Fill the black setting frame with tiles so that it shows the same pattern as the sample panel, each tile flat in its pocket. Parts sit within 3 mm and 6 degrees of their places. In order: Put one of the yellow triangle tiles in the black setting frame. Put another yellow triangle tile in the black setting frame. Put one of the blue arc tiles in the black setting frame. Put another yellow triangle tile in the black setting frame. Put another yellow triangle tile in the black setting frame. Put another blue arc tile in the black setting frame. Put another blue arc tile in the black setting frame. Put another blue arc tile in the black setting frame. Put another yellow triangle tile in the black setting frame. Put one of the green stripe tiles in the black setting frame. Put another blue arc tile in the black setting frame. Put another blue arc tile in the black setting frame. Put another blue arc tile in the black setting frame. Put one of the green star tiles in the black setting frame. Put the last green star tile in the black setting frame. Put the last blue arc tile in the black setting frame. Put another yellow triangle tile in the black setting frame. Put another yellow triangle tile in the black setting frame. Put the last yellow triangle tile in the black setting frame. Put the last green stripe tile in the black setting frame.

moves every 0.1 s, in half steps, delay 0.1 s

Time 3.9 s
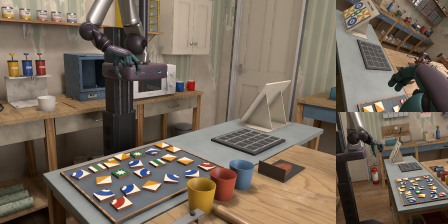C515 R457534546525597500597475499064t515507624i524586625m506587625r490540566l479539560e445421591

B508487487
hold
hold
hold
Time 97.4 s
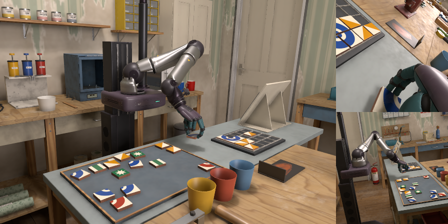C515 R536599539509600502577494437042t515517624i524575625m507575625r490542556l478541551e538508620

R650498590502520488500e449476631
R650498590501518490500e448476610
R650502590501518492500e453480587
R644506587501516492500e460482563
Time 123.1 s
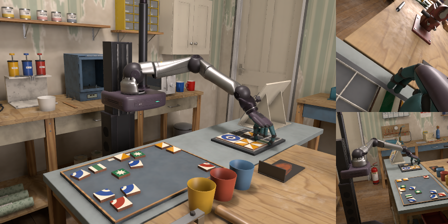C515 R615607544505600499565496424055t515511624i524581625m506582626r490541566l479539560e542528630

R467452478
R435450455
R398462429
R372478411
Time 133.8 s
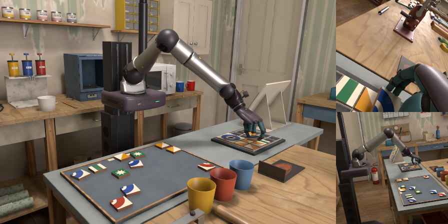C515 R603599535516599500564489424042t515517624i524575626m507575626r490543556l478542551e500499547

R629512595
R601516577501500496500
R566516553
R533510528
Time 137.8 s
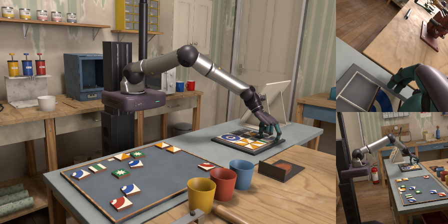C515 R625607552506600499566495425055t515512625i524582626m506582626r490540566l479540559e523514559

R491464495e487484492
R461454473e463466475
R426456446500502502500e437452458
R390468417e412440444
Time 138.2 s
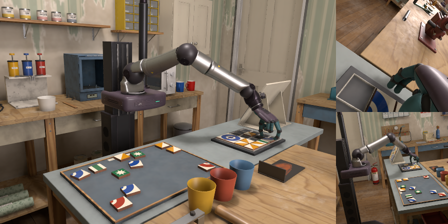C515 R624603552506600499566495425055t515512625i524582626m506582626r490540566l479539560e521512558

R366480400500504502500e398438443
R352490392e390442444
R347496390500504502500e388448449
R347498388500504502500e387454457
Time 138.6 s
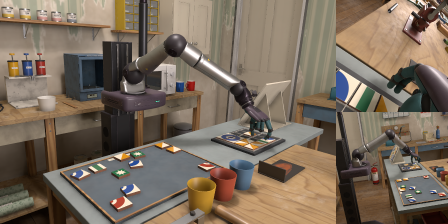C515 R606599537506600498565495424055t515512625i524582626m506582626r490540566l479539560e507502549

R347498388502506502500e388460463
R347498388502506502500e387464469
R345498387502506502500e390468476
R345500387500506502500e392474480
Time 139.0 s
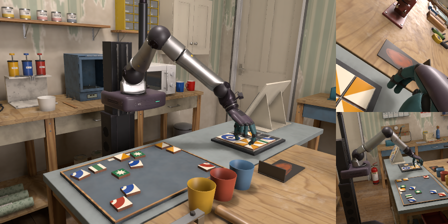C515 R583599519505600499563496422055t515512625i524582626m506582626r490540566l479539560e489495543

R347500388500506502500
R347500388500506502500
R347498388500506502500
R347498388500506502500e406494494
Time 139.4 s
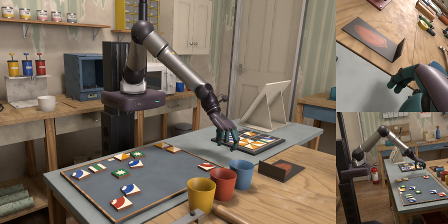C515 R559599501504600499561497421055t515512625i524582626m506582626r490540566l479539560e473491540

R347498388500506502500e404502492
R349498388500506502500e399516487
R349498388500506500500e391530484
R349498388500506500500e379546483
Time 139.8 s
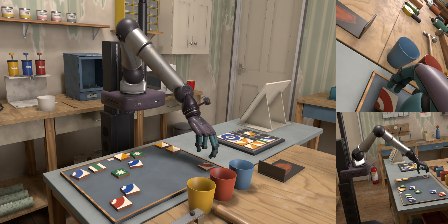C515 R536599483502600499558497419055t515512625i524582626m506582626r490540566l479539560e458490539

R347498388500506502500e371564483
R347498388500506502500e371578485
R347498388500506502500e378586490
R347498388e390594494
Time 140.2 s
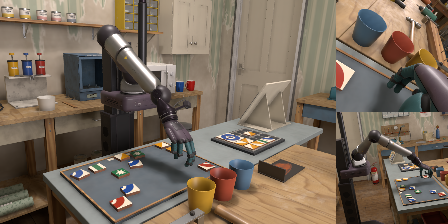C515 R512599465502600499555498417055t515512625i524582626m506582626r490540566l479539560e438499536

R349500390500504502500e406598496
R352506392e424604494
R360514399e444602493
R387524421500502500500e467586492
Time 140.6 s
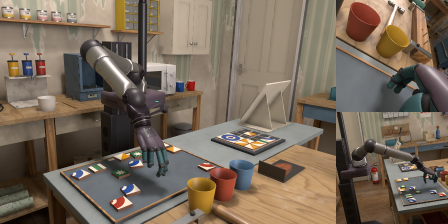C515 R489599447501600499553499415055t515512625i524582626m506582626r490540566l479539560e423514535

R420528445e483566494
R457522472e495540493
R479512487e498520498
Re500508498
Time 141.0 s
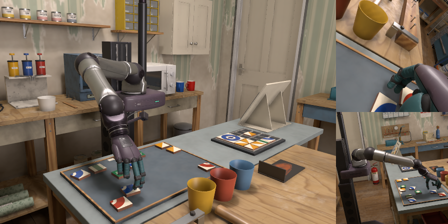C515 R474603436501600500552499415055t515512625i524582626m506582626r490540566l479539560e418526534

hold
hold
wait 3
R503496504
hold
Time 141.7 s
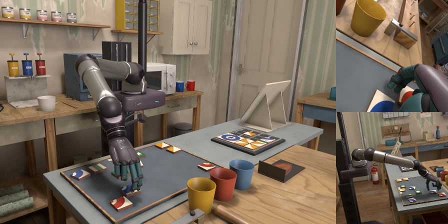C515 R474604435501600499552499415055t515512625i524582626m506582626r490540566l479539560e418527534

hold
R501498504
hold
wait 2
R500512502
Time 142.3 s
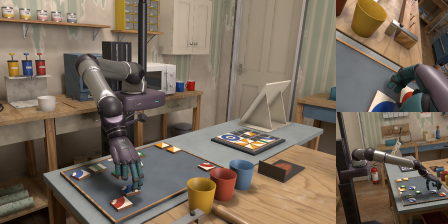C515 R474604435501600499552499415055t515512625i524582626m506582626r490540566l479539560e418526534

R500524502500500502500t500501500i500499500m500499500
R500532502t500506500i499497500m500497499r500500499l500501499
R500528502t500505500i500495500m500495500r500499500
R500518502t500504500i500495500m500495500r500499500
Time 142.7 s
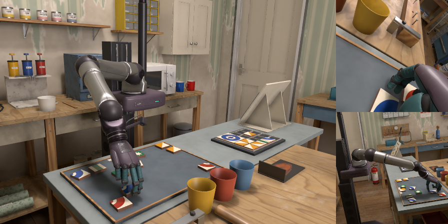C515 R474607435500600499552499415050t515515625i524580626m506580625r490540566l478539559e419528533

Rt500504500i500495500m500495500r500500501l501500500
Ri500494500m500495500
Rt500503500i500499500m500499500r500501500
Rt500507499i500498499m500498499r500501498l500500499
R499502504t500512498i499496499m500496498r500500497l500500497
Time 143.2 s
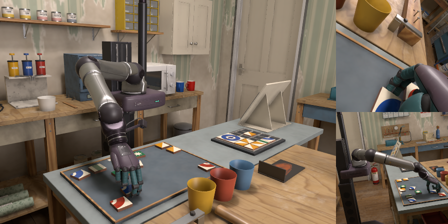C515 R474609435500600499552499415044t515516625i524576626m506576626r490540566l479539559e419529533

Rr500500497
R499498504t501513498i499494499m500494499r500500497l501500497
R502484502r500500497
R505466507r500500497l501501498
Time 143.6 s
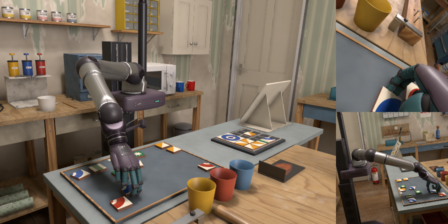C515 R474609435500600500552500415043t515518624i524575625m506575625r490540562l479540556e419529533

R522448519r500500497l500500498
R544438536e500446512
R581448563500498498500r500501497l500500498
R612464587
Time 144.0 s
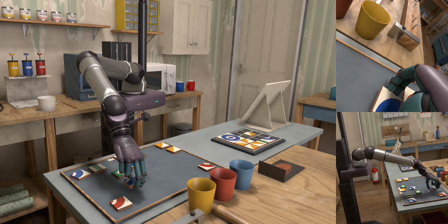C515 R478602438500600499552499415043t515518624i524575625m506575625r490540559l479540553e419523534

R636482604502496498500
R645492613504496499500t500512498r499501499l500501499e572410503
R648498618504496499500e587416501
R648498618506496499500e598422503
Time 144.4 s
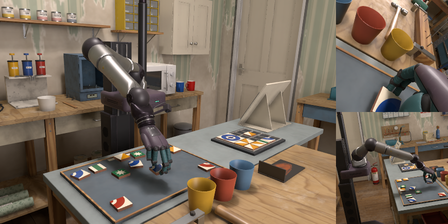C515 R498599454501600500554500416042t515518624i523575625m506575625r490541557l479541552e426510535

R650498618506496499500r500501499l500501499e608428506
R650498618506496499500e616436509
R650498618504496497500e618446511
R648498618504496497500e617456513
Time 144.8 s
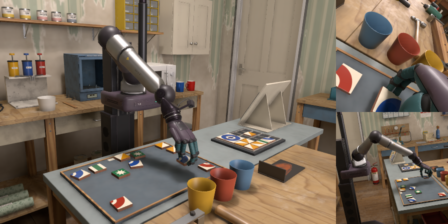C515 R521599472501600503556502417042t515518624i523575625m506575625r490542556l478542551e442498536

R648498616504496497500e615468515
R648498616506494499500e613480514
R650498616506494499500e611490514
R650498616506494499500e607498514
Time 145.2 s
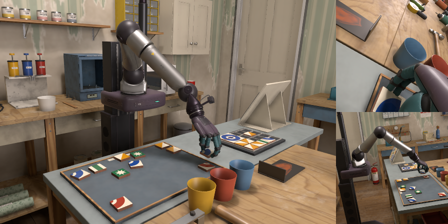C515 R545599490502600506558503419042t515518624i523575625m506575625r490542556l478542551e460492538

R650498616506496497500e605508513
R650498616504496497500e605516513
R650498616504496497500e607522516
R648498616504494499500e608528520
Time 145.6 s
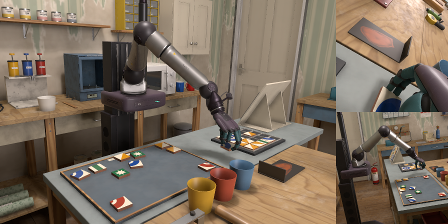C515 R568599508503600509560505420042t515518624i523575625m506575625r490542556l478542551e477492541

R648498616504494499500e610534524
R648498616504494499500e609542528
R648498616504496497500e611546534
R648498618504496497500e612552541
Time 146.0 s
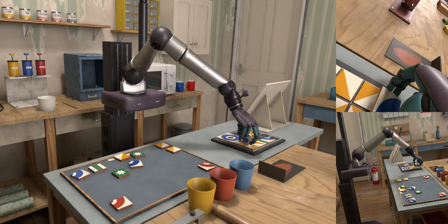C515 R592599526504599512563507422042t515518624i523575625m506575625r490542556l478542551e494497544

R648498616504496499500e615558549
R648498616504496499500e616566557
R647502616504496499500e616574567
R641508611e611580577
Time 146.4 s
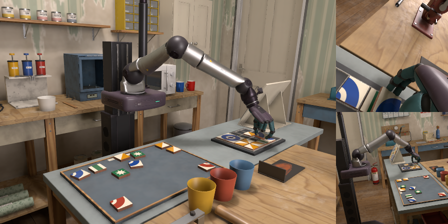C515 R616599544504599514564508424042t515518624i523575625m506575625r490542556l478542551e511505551

R615514593502498498500e594574572
R586518571e573564562
R549514543
hold
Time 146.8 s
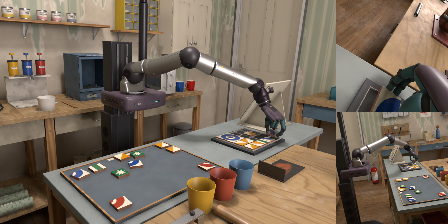C515 R633601559504599516565510425042t515518624i524575625m506575625r490542556l478542551e526516562

hold
hold
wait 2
Rt502512498r500501500
hold
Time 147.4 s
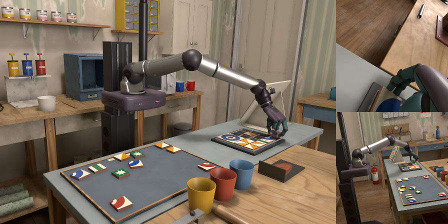C515 R636602561504599516565509425042t515518624i523575625m506575625r490542556l478542551e529519565

R496496499
hold
hold
R492502499500498500500
R490506499500496500500
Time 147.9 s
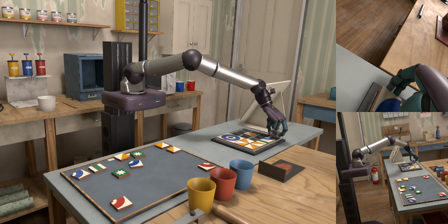C515 R635602560504599516565509425042t516518624i524575625m506575625r490543556l478542551e529519565

R490512499
R494516501
R496518501
R498514500
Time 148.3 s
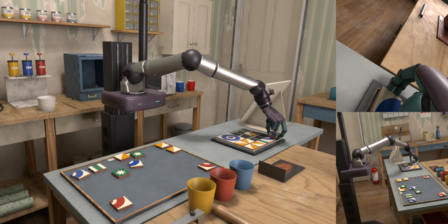C515 R634604560504599516566509426042t516518624i524575625m506575625r490543556l478542551e528519564

R497510496t500512498i500494499
R497506494498500502500
R496506498487500504500
R498504504477500507500t500509499i500496500m500495499
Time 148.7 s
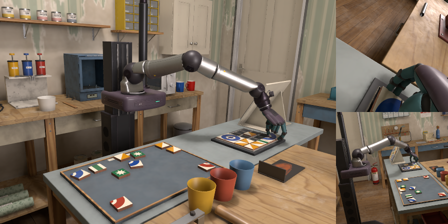C515 R635606560504599516567509426042t516518624i524575625m506575625r490543556l478542551e529520564

R498504504477500505500t500503500i500499500m500499500
Rt500499500i500501500m500501500
Rt500497500i499503500m500504500
R496498499t499496500i499505500m500505500
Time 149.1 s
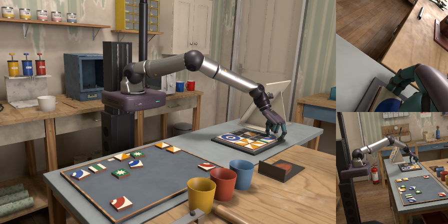C515 R635607560501600505566503425045t516516625i524576625m506576626r490543556l478542551e531520568

Rt499495500i500505500m500505500r500498503l500498504
Rt499497500i500503500r500499503l500499503
Rr500498506l501498506
Rr500500504l501500503
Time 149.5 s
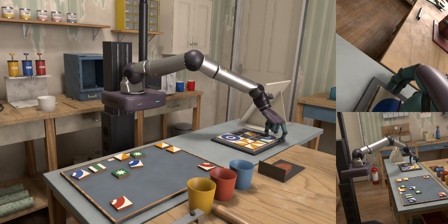C515 R634607560501600504566503425055t516511625i524581625m507581626r490542559l478540553e532520569

Rr500500504l500500503
Rt500501500r500500502l500500502
Rr500500502
hold
Rr500499501l500500501
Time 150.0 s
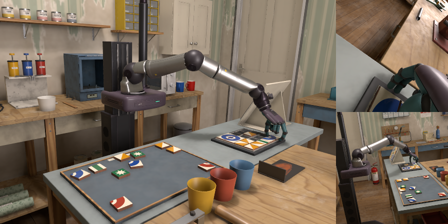C515 R635607560501600504566503425055t515512625i524581625m507582625r490541564l478540558e532520569

Rr500499501
R498494500r500499501
R496482499l501499501
R490466497
R462454485500506500500e476458481
R429452469500514500500e456436468
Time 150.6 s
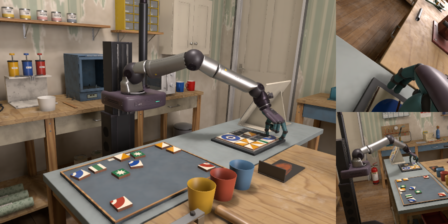C515 R634605560501600504566503425055t515512625i524581625m507582625r490540566l479539560e531518569

R390464450498526500500e437420458
R361478436498534500500
R344490428498542502500
R338494425500548502500
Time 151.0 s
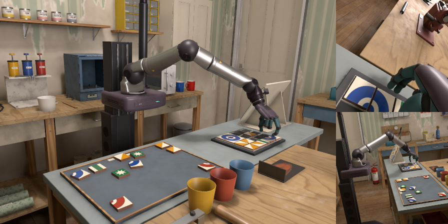C515 R621599553502600504558502419055t515512625i524581625m507582625r490540566l479539560e523507563

R335498422500554502500e428432477
R335498422500558502500e432440479
R335500422500560502500e434446483
R335498422498564502500e439454486
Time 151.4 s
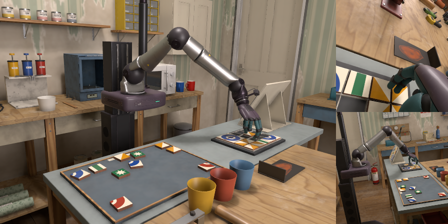C515 R596599541502600503534502406055t515512625i524581625m507582625r490540566l479539560e511495559

R334498424498566502500
R334498424498568502500
R335498422500570502500
R337498423500572502500e445476485
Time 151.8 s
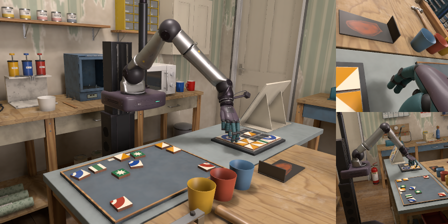C515 R571599529503600501500501400055t515512625i524581625m507582625r490540566l479539560e501487557

R337498423500572502500e444482481
R336500425500572502500e444486479
R336500425500570502500e444488479
R336498425499568504500e444490479
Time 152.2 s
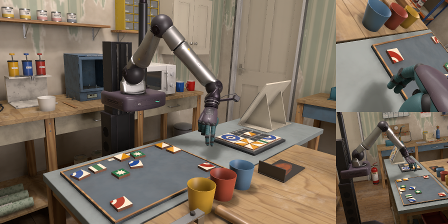C515 R546599516503600500462501407055t515512625i524581625m507582625r490540566l479539560e493483555

R336498425499566504500e442494478
R336498425500564502500e443498477
R336498425500562502500e441500476
R336498425500560502500e439504474
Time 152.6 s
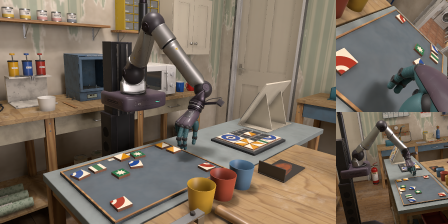C515 R521599504501600499432500427055t515512625i524581625m507582625r490540566l479539560e483482552

R338500425500556502500e439508474
R338502425500550502500e439512472
R342508425500544502500e441518470
R350516430500538502500e444524469
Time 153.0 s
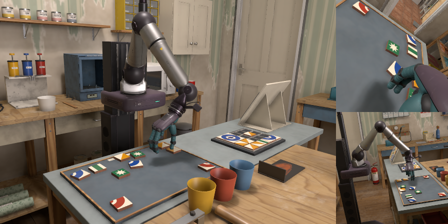C515 R496599492500600499413500451055t515512625i524581625m507582625r490540566l479539560e474482548

R380522446500528500500
R416526463500518500500
R454520482500510500500
hold
